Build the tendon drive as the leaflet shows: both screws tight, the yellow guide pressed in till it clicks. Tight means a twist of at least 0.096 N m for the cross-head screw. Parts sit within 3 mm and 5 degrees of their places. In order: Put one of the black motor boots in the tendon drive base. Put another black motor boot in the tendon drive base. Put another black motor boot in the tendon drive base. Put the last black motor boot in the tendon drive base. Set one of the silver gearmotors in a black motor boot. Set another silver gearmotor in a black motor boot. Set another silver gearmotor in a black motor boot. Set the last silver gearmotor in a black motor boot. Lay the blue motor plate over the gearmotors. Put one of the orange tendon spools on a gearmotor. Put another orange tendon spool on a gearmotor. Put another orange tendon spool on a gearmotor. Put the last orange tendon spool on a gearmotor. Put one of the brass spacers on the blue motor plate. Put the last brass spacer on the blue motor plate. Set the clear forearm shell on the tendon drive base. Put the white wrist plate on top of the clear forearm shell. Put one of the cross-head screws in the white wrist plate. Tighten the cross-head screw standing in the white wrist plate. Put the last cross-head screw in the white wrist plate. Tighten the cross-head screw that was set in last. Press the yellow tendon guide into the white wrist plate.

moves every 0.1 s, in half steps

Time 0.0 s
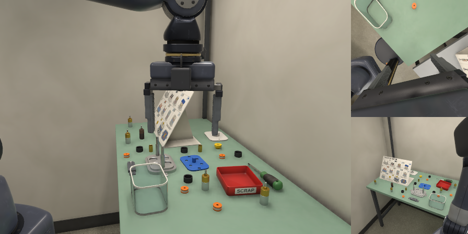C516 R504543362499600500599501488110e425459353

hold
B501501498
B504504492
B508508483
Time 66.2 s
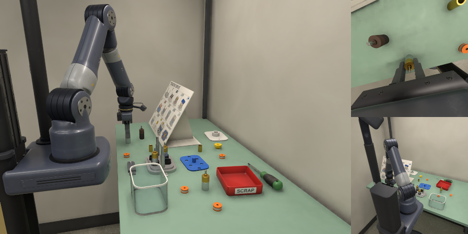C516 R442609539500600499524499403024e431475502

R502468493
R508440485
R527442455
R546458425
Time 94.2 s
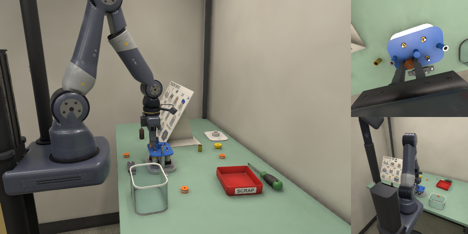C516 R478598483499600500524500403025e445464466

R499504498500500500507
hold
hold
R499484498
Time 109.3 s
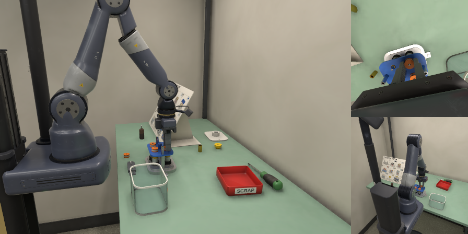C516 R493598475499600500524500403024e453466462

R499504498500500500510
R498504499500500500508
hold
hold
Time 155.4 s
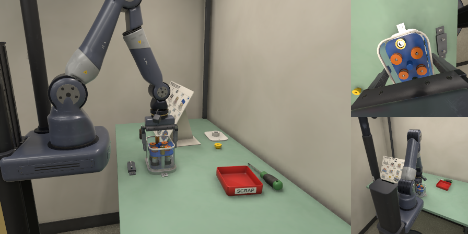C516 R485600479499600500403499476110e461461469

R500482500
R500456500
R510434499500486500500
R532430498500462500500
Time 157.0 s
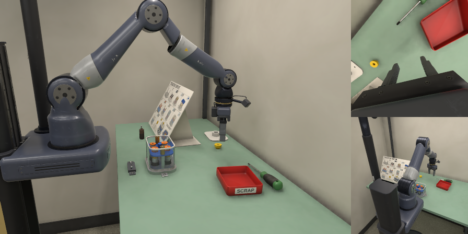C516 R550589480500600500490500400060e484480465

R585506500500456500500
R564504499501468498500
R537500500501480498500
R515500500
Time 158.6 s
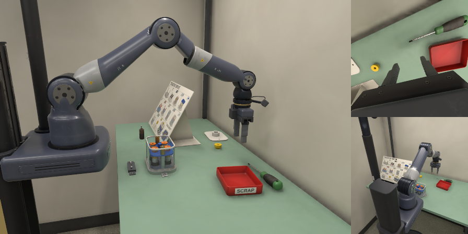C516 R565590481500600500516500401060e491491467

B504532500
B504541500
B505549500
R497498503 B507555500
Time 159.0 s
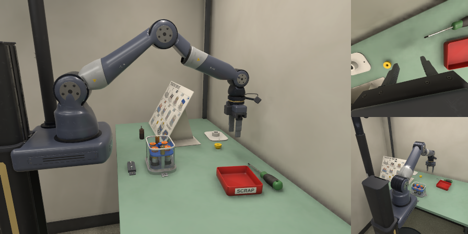C516 R562590499500600500516500401060e489491484

B507561500
B507566500
B508566500
B508566500
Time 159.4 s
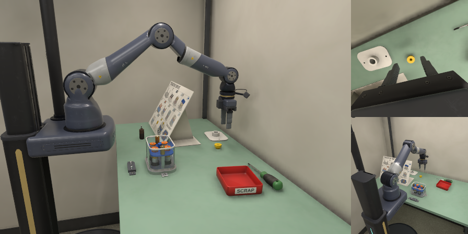C516 R559590527500600500516500401060e486491512

B507564500
B507560500
B506554500
B505547500
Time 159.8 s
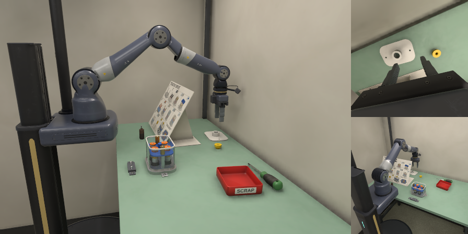C516 R556590553500600500516500401060e483491538

B504538500
B504528500
B502518500
hold
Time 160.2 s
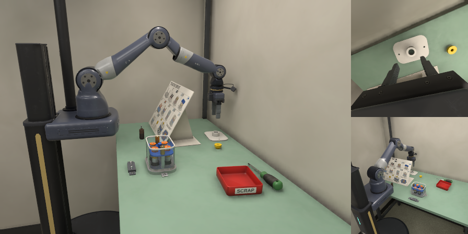C516 R554590566500600500516500401060e481491551

hold
hold
hold
hold
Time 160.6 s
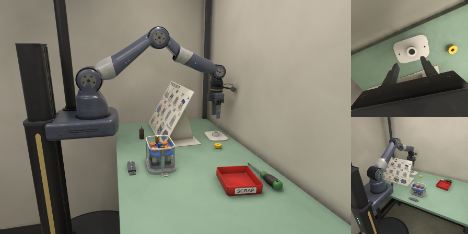C516 R554590566500600500516500401060e481491551

R500528492
R500556485
R500560485
R501546489
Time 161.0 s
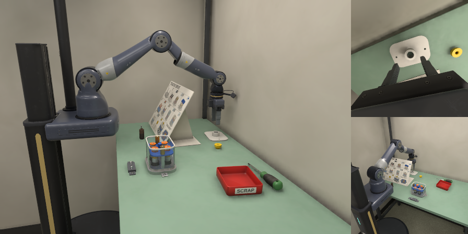C516 R554600564500600500516500401060e484496550

R500524492
hold
R498498499
hold
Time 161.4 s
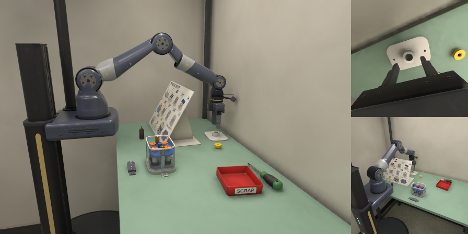C516 R554603563500600500516500401060e485498550

R498502501
R500518500
R500536500500498500500
R500544500
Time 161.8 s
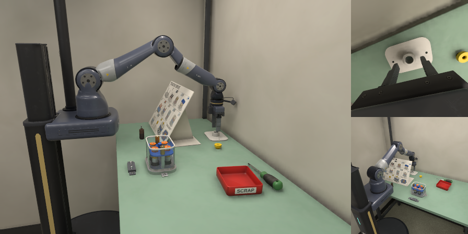C516 R555608563500600500517500401060e486501550

R500538500
R500532500500500500500
R498526501
R498514501
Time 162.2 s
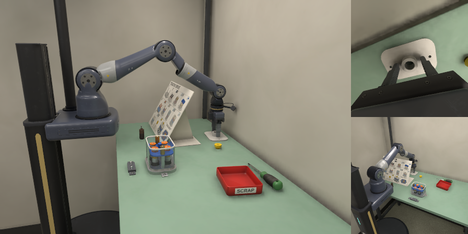C516 R555615564499600500517500401060e488506551

R498504499
hold
R499498498500500500460
R499498498500500500460
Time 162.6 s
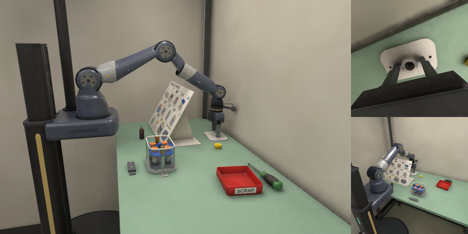C516 R555615564499600500517500401053e488506551

R498498499500500500460
R498498499500500500460
R498498501500500500461
hold
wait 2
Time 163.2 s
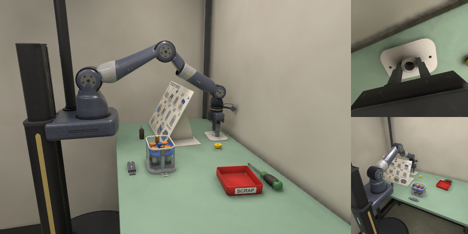C516 R555615564499600500517500401039e488506551

R499470496
R499440488
R500428463
R503432435500498500500
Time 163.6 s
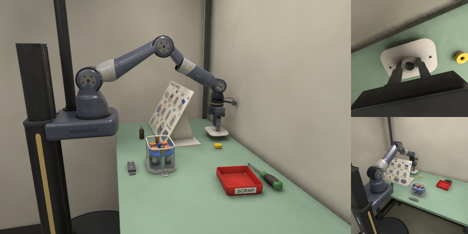C516 R555606560500600500517500401039e486500549

R506450414
R507470401500498500500
R505480395
R499480397500498500500
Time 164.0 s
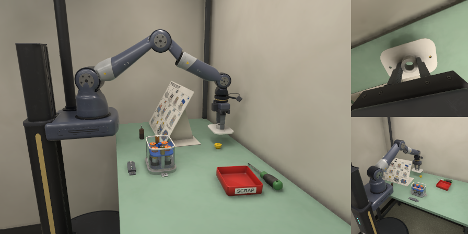C516 R556598540499600500519501402039e485495537

R491478397
R479478398500498500500
R466478404
R453478409498498501500
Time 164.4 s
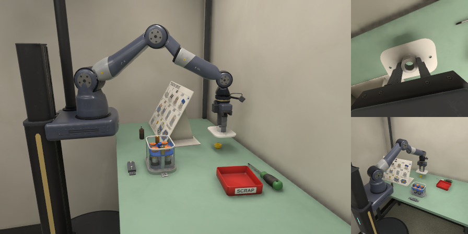C516 R552594518499600501520501402039e481490526

R440476417
R428478426500498500500
R419480437
R411482445
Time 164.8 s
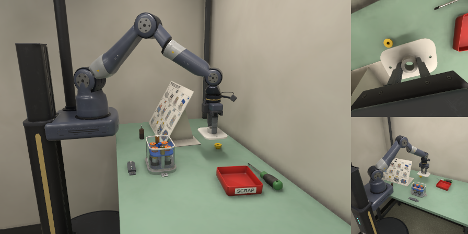C516 R538590502500600501521501402039e473480518

R406482451498498501500
R404482457
R402482460
R402482460501498502500
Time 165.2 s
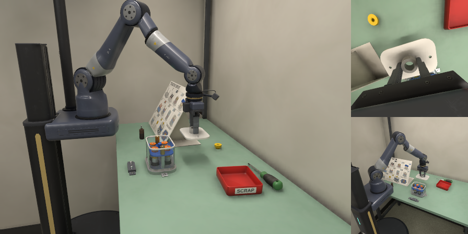C516 R517586492500600500522500403039e460469513

R402482458
R402484460
R405484461500498500500
R410484464
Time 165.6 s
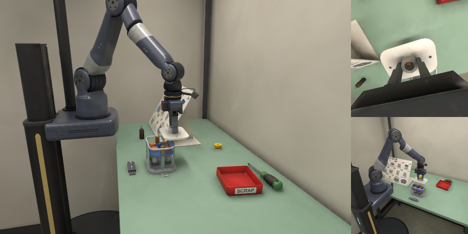C516 R496583483500600501524501403039e447461510

R430488471
R451492480
R477494490
hold
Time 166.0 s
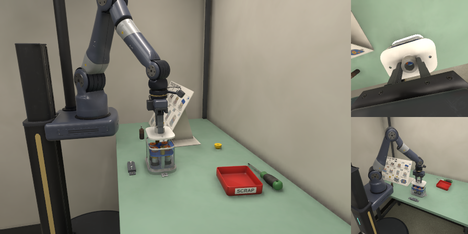C516 R485581479500600501524501403039e441458509

hold
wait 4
R500500500
hold
hold
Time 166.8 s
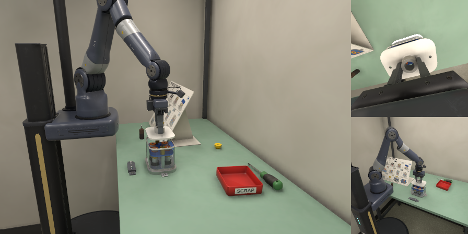C516 R485581479499600501524501403039e441458509

hold
R499514504
R498530507498500501500
R497534505
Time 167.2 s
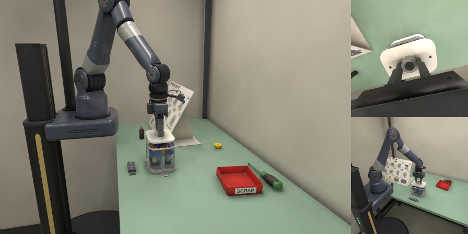C516 R485585479499600500524500403039e443459508

R499530502
R499522502
R501514502
R500506500
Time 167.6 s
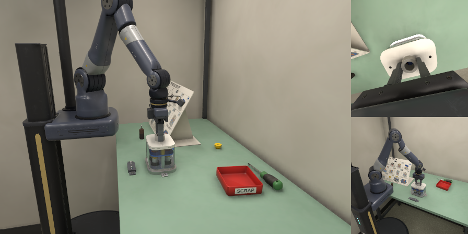C516 R485589480499600500524501403039e446461506

hold
hold
R498504501500500500510
R498504501500500500507
hold
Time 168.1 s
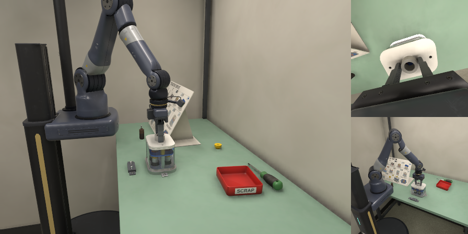C516 R485590480499600500524501403046e446461506

hold
R500486500
R500462500
R484452494
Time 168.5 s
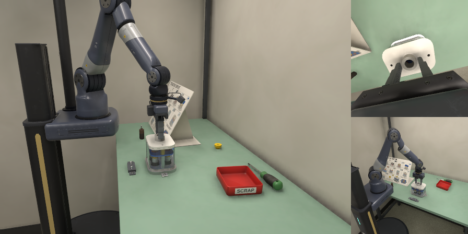C516 R485585480499600500524500403046e444460508

R458464484
R437490475500500500485
R428520470
R425542468
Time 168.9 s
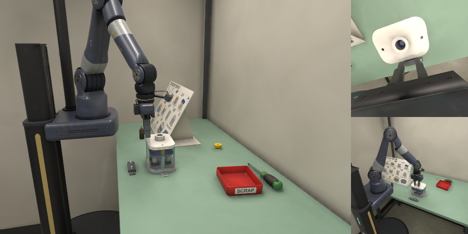C516 R472585474500600501524501403031e437457507

R425552468
R435558474
R451568480498502501500
R472564487
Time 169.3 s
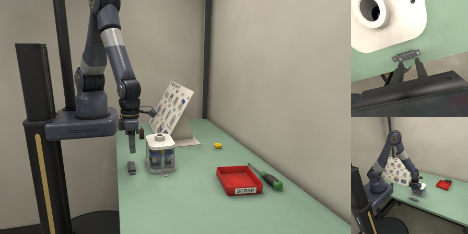C516 R459599469500600501523501403031e437462496

R486550495
R496532499
hold
hold
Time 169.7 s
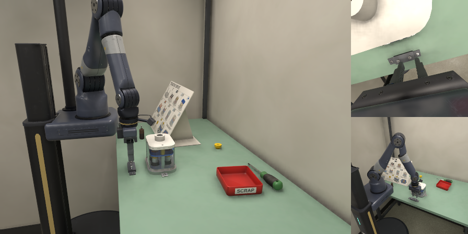C516 R458605468500600500523500403031e440466490

hold
R500520500
R502542499
R501544498
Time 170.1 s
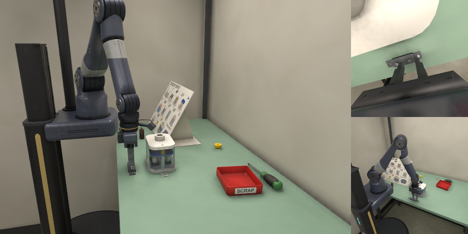C516 R459610468500600500523500403031e443470487

R500534500
R498518501
hold
R500498500
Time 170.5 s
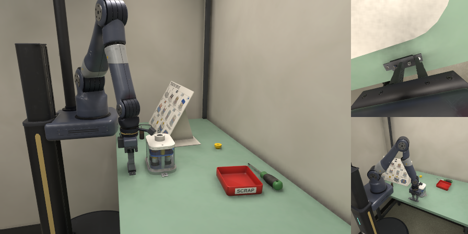C516 R459614468500600500523500403031e445473484

R501500502502500499469
hold
hold
R500498500
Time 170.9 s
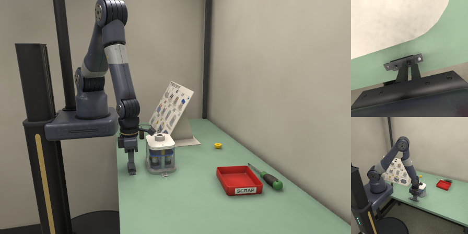C516 R459614468500600501523501403010e445473484

hold
hold
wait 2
R500474500498484501500
R502446499498466501500
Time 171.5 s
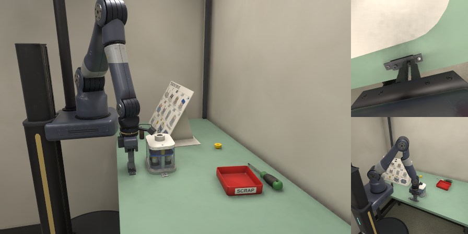C516 R459612468500600500528501404010e444472486

R507428502500442500500
R513424503500420500500
R525426500500408500500
R535430499501406502500
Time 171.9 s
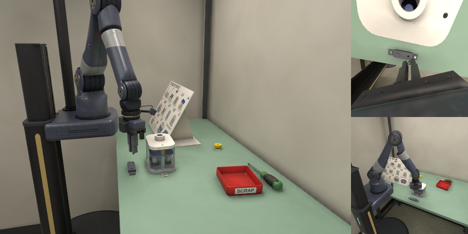C516 R462596468500600500574500433010e437461496

R545438498501408502500
R553444498500408500500
R563452496500408500500
R571458495500406500500
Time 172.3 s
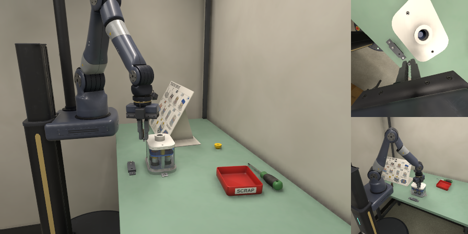C516 R473583467499600500600501496010e437458503

R576466496502408499500
R569476496502416499500
R549500497500444500500
R525520500499476498500
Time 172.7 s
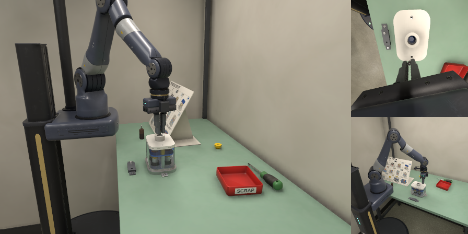C516 R488579466499600500586501552010e442460503

R508516500
hold
R498500501500500500500
hold
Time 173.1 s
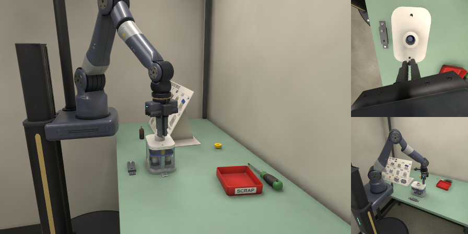C516 R489581466499600501584500554010e444462503

R500502500
R500514500
R500528500
R498528501
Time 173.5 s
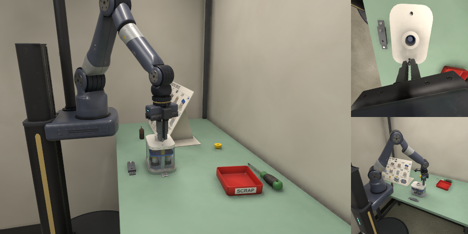C516 R489586466499600501584500554010e445463501

R498520501
R498514501
R500514500
R500512500
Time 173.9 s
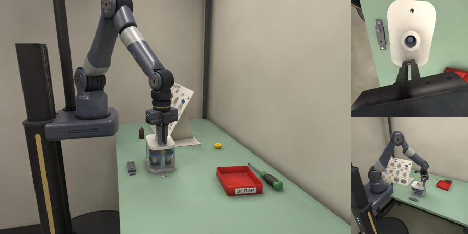C516 R489589466499600501584500554010e447465500

R498510501
hold
hold
R498502501500546500500
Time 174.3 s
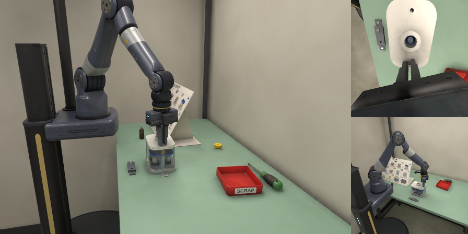C516 R489590466499600501586500551010e448465499

R498502501500590500500
R500502500500608500500
R500502500500608500500
R500502500500610500500
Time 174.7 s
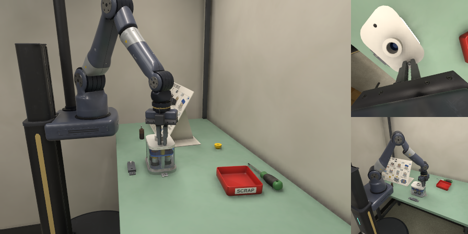C516 R489590466499600500597501475010e448465499

R500502500500610500500
R500502500500610500500
R500502500500612500500
R500502500500612500500
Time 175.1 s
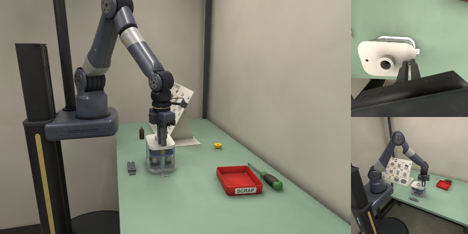C516 R489590466499600500547501412010e448465499

R500502500500608500500
R500502500500610500500
R500502500500612500500
R500502500500612500500
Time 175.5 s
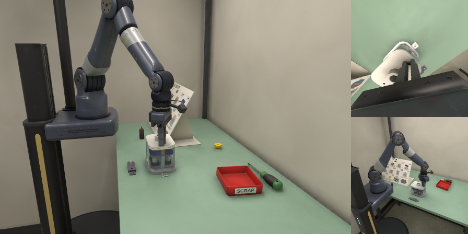C516 R489590466499600500467500405010e448465499

R500502500500608500500
R500502500500608500500
R500502500500610500500
R500502500500612500500
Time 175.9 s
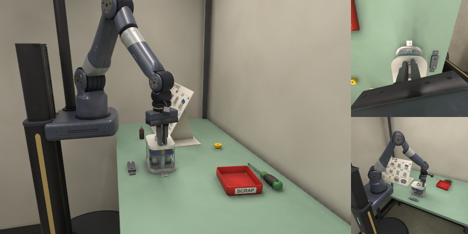C516 R489590466499600501409499458010e448465499

R500502500500612500500
R499502498500610500500
R499502498500610500500
R499502498498610501500
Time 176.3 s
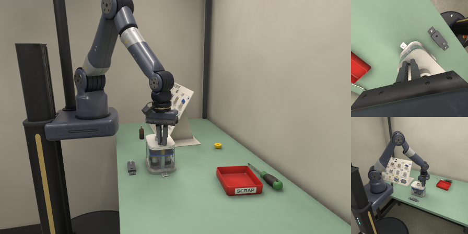C516 R489590466499600501408499538010e448466499

R499502498498610501500
R500502500498610501500
R500502500500612500500
R500502500499610498500
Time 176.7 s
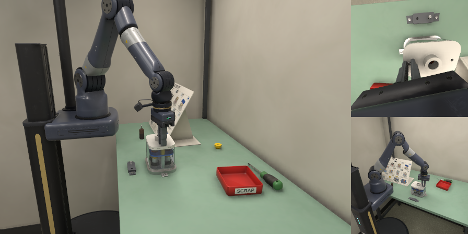C516 R489590466499600501464499593010e448466499

R500502500500610500500
R500502500500610500500
R498502501500604500500
R498502501500566500500
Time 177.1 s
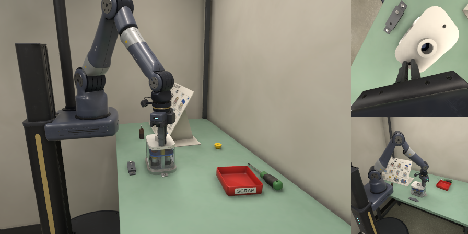C516 R489590466500600501538499592010e448466499

hold
hold
hold
R500502500500500500510
R500502500500500500507
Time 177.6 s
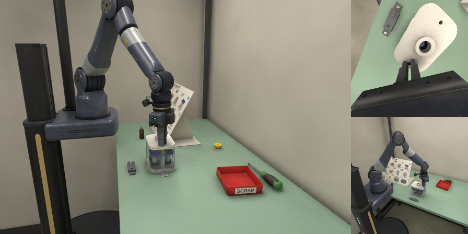C516 R489590466500600501542499591010e448466499

hold
R498500501
R498500501500476500500
R498500501500432500500
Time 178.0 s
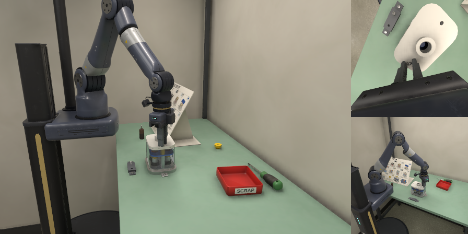C516 R489590466499600501536499593017e448466499

R500500500500400500500
R500498500500392500500
R501498502500390500500
R499498502500390500500
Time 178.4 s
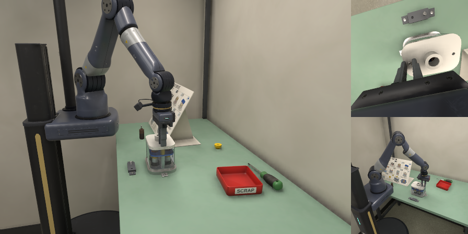C516 R489590466499600501460499592017e448466499

R498500501500390500500
R500500500500390500500
R500498500500390500500
R498498501500390500500
